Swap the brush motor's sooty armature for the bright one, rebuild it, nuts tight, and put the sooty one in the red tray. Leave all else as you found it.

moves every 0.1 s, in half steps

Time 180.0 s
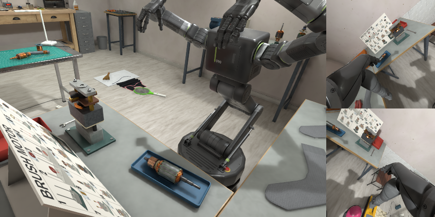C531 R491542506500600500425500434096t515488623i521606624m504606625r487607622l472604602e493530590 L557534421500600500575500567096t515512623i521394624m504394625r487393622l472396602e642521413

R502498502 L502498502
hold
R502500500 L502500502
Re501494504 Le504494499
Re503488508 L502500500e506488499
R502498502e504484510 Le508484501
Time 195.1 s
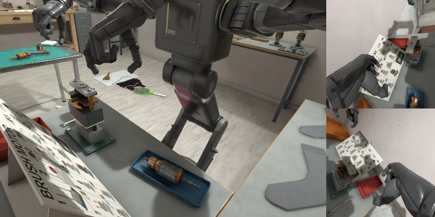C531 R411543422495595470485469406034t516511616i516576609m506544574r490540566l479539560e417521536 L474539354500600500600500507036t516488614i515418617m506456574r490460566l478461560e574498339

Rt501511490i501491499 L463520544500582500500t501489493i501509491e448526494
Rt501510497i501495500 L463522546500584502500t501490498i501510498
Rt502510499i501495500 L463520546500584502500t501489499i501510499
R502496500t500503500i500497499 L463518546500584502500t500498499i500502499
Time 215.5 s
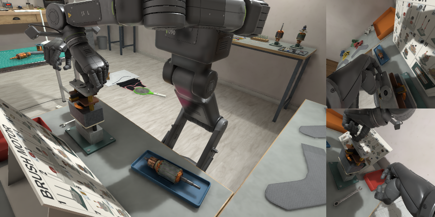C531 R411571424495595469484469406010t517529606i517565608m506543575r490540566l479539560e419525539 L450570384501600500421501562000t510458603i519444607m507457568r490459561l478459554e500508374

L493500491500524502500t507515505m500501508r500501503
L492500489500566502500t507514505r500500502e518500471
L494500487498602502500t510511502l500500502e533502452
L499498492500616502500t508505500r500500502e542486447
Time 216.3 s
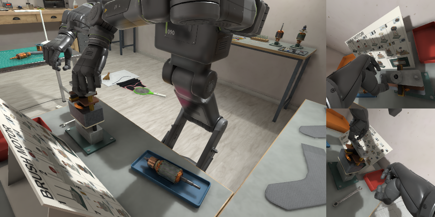C531 R411571424495595469484469406010t517529606i517565608m506543575r490540566l479539560e419525539 L448570382501600500536500593011t522473606i518437608m507457574r490460566l478460559e515502359

L500498498500620502500t496497499
L500498498500620502500t496500500i500501500
L500498498500616502500t498497500i501504499m500500499r500500499l501500499e583502450
L500498500502608502500t499494498i501506497m500500497r500500497l501500497
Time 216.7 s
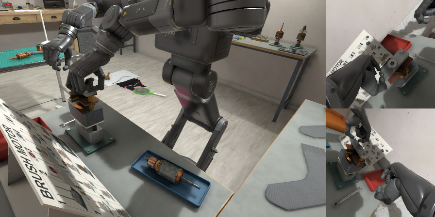C531 R411571424495595469484469406010t517529606i517565608m506543575r490540566l479539560e419525539 L448570382501600499588500548009t518471606i518437608m507457574r490460566l478461559e531502347

L500498502502600502500t500492498i501508497
L501498506502590502500t500495498m500500497r500500497l501500497
L502496510502582502500t499502502i500499500m500500502r500500502l500500502
L502496514502578502500i500499500r500500502l500500502
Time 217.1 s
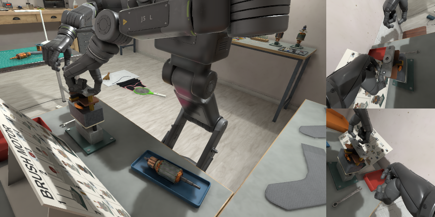C531 R410571423495595470484469406010t517529606i517565608m506543575r490540566l479539560e419525539 L447570381501600499598499482005t518466605i517435609m507457572r490460564l479461557e540503343

L503496516502576502500m500500504
L502498514502576502500r500500502l500500502e491572497
Re500504498 L504498515502576500500i501505498e482598503
L509500519502588498500i501506497l500500501e464600516
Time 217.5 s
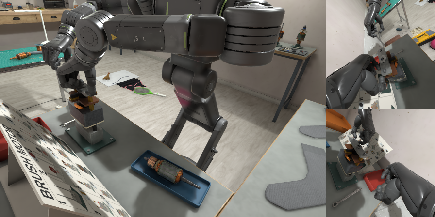C531 R410571423495595470484469406010t517529606i517565608m506543575r490540566l479539560e420524539 L446570380499600499582500443010t517469607i517433610m507457575r490460566l479461560e539514343

L512500522502604498500
L516500526501616496500i501507496
L521502529503624495500
L531502531503628495500i501507496e398496569
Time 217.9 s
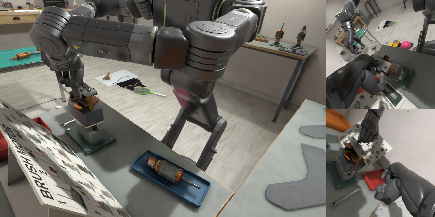C531 R409572423495595470484469406010t517529606i517565608m506543575r490540566l479539560e420525540 L442570380499600499517499401005t517469607i518442606m507457575r490460566l479461560e525524350

L539498530501630496500i501502497e397482579
L512490500498476502500i499496501e511508494 B500500500
R506496499 Li499497501e546518468
Li499497502
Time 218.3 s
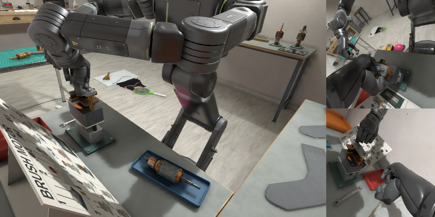C531 R411570425494595469484469406010t517529606i517565608m506543575r490540566l479539560e420525540 L445569381498600498514498401006t517469607i518440605m507457575r490460566l479461560e521523353

Li499497502
hold
L497496507
L503484506500502502500
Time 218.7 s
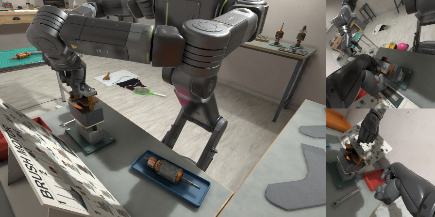C531 R410571424495595470484469406010t517529606i517565608m506543575r490540566l479539560e419525539 L443569381498600499517499401007t517469607i518438607m507457575r490460566l479461560e521524353

L507476503500506502500
L508480501500516500500
L509492503500526498500
L505496505500532498500
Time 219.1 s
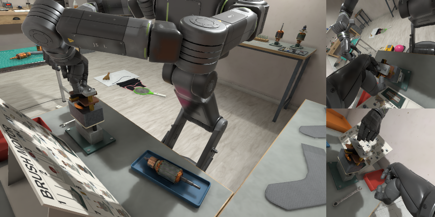C531 R410571424495595470484469406010t517529606i517565608m506543575r490540566l479539560e419525539 L444567381498600499505499400007t517469607i518438607m507457575r490460566l479461560e519523354

L505498507500534500500
L507496507500532500500
L509496507500532498500
L509496507500532498500
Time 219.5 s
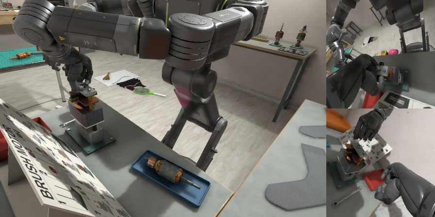C531 R410571424495595469484469406010t517529606i517565608m506543575r490540566l479539560e419525539 L445566382499600500483499402007t517469607i518438607m507457575r490460566l479461560e514522358

L507498507500532498500
L507498507500532500500e473486522
L507498507500532500500
L507496505500532498500
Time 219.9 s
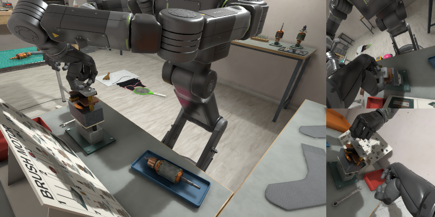C531 R410571424495595469484469406010t517529606i517565608m506543575r490540566l479539560e419525539 L446566384499600500462500408007t517469607i518438607m507457575r490460566l479461560e510520362

L507496505500532498500e474488528
L507498503500532500500
L507500503500532500500e474484526
L504500501500532500500
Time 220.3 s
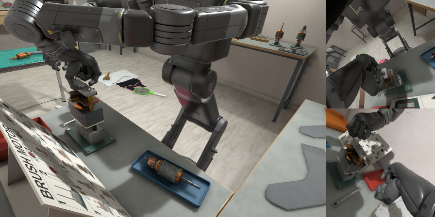C531 R410571424495595469484469406010t517529606i517565608m506543575r490540566l479539560e419525539 L447567384500600500443500418007t517469607i518438607m507457575r490460566l479461560e505518367

L504498499500532500500
L504500501500532500500
L504500501500532500500
L504500501500532500500e482482527
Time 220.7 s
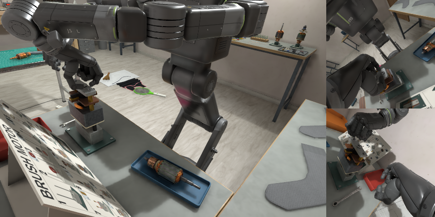C531 R410571424495595470484469406010t517529606i517565608m506543575r490540566l479539560e419525539 L447567384500600501426500432007t517469607i518438607m507457575r490460566l479461560e502517372

L504500499500532500500e478470530
L504498497498532500500
L504498501500532500500e482474529
L506500501500532500500
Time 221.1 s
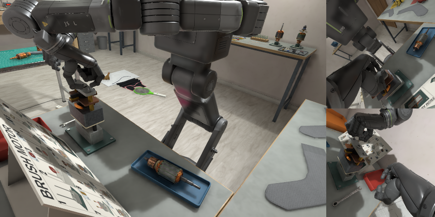C531 R410571424495595470484469406010t517529606i517565608m506543575r490540566l479539560e419525539 L447567384500600500413501450007t517469607i518438607m507457575r490460566l479461560e499512377

Re500498502 L504500499500530500500e488480524
L504506499500524500500
L504510499500514500500
L504516501500506500500
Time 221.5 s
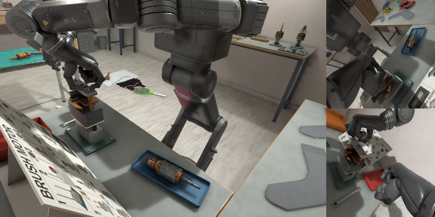C531 R410571424495595469484469406010t517529606i517565608m506543575r490540566l479539560e419525539 L447568384500600501407501462007t517469607i518438607m507457575r490460566l479461560e497510380

L504516501
hold
L502510500i499498503
hold
Li499497504
Lt501499500i499495505
Lt500495500i499501504
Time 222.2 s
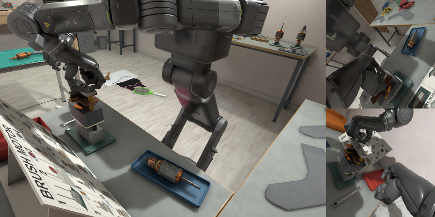C531 R410571424495595469484469406010t517529606i517565608m506543575r490540566l479539560e419525539 L447569385501600500407501463006t517469607i518439605m507457575r490460566l479461560e497511380

Li500501503
Lt500495499i500502503
Li500502503
hold
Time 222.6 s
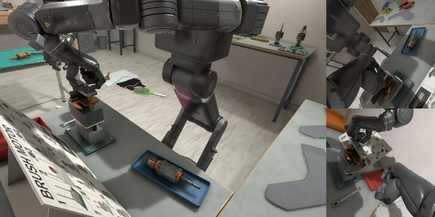C531 R411571424495595469484469406010t517529606i517565608m506543575r490540566l479539560e419525539 L448569385501600500407501463000t517464606i519441605m507457575r490460566l479461560e497511380

Lt500499500i500502503
Lt500499500
Lt500498501i499497503
Lt500498500
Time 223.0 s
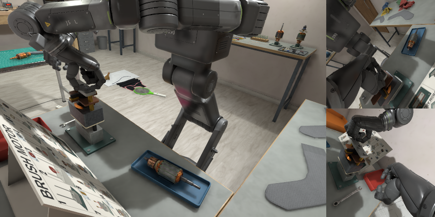C531 R411571424495595469484469406010t517529606i517565608m506543575r490540566l479539560e419525539 L448569385501600500407501463000t518462606i519442605m507457575r490460566l479461560e497511380

Lt500501500i499498503
Lt500498498i500502501m500500498r500500498l500500499
Lm500500497r500500497l500500498
Ll500500497
Lm500500497r500499498
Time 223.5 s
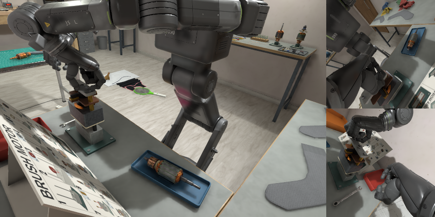C531 R411571424495595469484469406010t517529606i517565608m506543575r490540566l479539560e419525539 L448569385501600500407501463000t517461605i519441605m507457572r490460564l479461558e497511380

Lr500499498l500499498
hold
L498510498500472502500e506524485
L496510499500428502500m500500499e522536458
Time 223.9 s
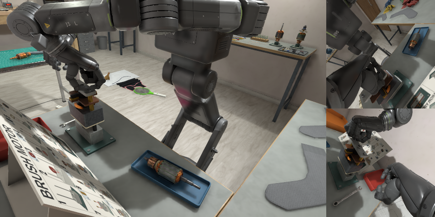C531 R411571424495595469484469406010t517529606i517565608m506543575r490540566l479539560e419525539 L447570385500600500412500453000t517461605i519441604m507457570r491459562l478460556e497512379

L496510499500394502500e545536428
L496508499500382500500r499500499e565526413
L494508499500376500500t501498499i500502502m500499499l501500499e582516404
L494508499502378500500t501497499i500502502m500499498r500499498e594510406
